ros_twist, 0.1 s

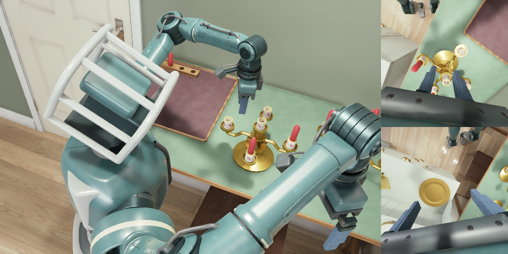R 372 -304 473, 0 0 -100, 0 100 0, 110. L 424 203 266, 1 1 -100, 27 96 1, 36. Base. Camera 58 -603 1040, 17 68 -71, 98 -20 4

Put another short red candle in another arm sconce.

right_twist: {linear: {x: 0.000, y: 0.000, z: 0.000}, angular: {x: 0.00, y: 0.00, z: 0.00}}
right_gripper: {position: 0.110}
left_twist: {linear: {x: -0.048, y: 0.222, z: -0.039}, angular: {x: 0.00, y: 0.00, z: 0.00}}
left_gripper: {position: 0.036}
cmd_vel: {linear: {x: 0.000, y: 0.000}, angular: {z: 0.00}}
